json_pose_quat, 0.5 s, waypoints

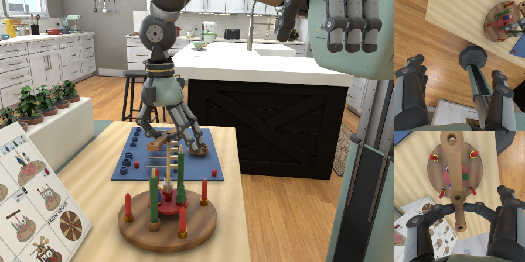R 565 21 229, -5 4 -100, -80 60 6, 12, tips 0 -17 128, 23 78 145, 0 13 130, -23 84 143. L 417 301 479, 0 0 -100, 0 -100 0, 126, tips 0 76 145, 23 -74 147, 0 -74 147, -23 -74 147. Base. Camera 683 680 493, -26 -90 -34, -96 27 3
{"right": {"position": [0.565, 0.021, 0.229], "rotation": [0.016, 0.447, -0.894, -0.028], "gripper": 0.012, "thumb": [0.000, -0.017, 0.128], "index": [0.023, 0.078, 0.145], "middle": [0.000, 0.013, 0.130], "ring": [-0.023, 0.084, 0.143]}, "left": {"position": [0.417, 0.301, 0.479], "rotation": [0.001, 1.000, 0.000, -0.001], "gripper": 0.126, "thumb": [0.000, 0.076, 0.145], "index": [0.023, -0.074, 0.147], "middle": [0.000, -0.074, 0.147], "ring": [-0.023, -0.074, 0.147]}, "base": [0.000, 0.000, 0.000]}

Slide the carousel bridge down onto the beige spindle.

{"right": {"position": [0.565, 0.021, 0.218], "gripper": 0.000, "thumb": [0.000, -0.008, 0.123], "middle": [0.000, -0.001, 0.123], "ring": [-0.023, 0.089, 0.140]}, "left": {"position": [0.418, 0.301, 0.478], "rotation": [0.000, 1.000, 0.000, -0.001]}}
